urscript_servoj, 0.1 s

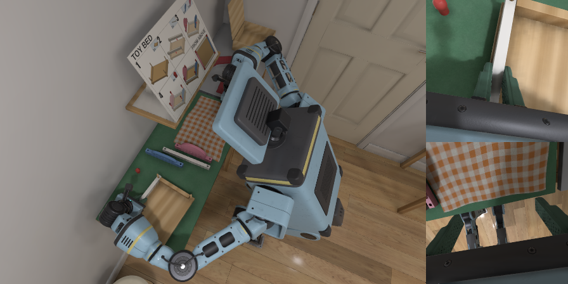R joints 152 44 -84 121 118 -100 81, 398 -169 966, 0 0 -100, 0 -100 0, 110. L joints 115 60 -72 75 120 -91 -82, 569 355 827, -7 -61 -79, -99 13 -1, 15. Torso joints 256. Base. Camera 206 596 1965, 15 -48 -86, -91 -40 6
servoj([2.6487, 0.7648, -1.4696, 2.1120, 2.0651, -1.7442, 1.4092]) # right
rq_move(0) # right
servoj([2.0019, 1.0407, -1.2577, 1.3022, 2.0888, -1.5833, -1.4244]) # left
rq_move(219) # left
set_torso([0.256])
set_base([0.000, 0.000, 0.0000])

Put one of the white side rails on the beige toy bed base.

servoj([1.9998, 1.0408, -1.2576, 1.3023, 2.0882, -1.5818, -1.4257]) # left
rq_move(175) # left
set_base([0.000, 0.000, 0.0001])
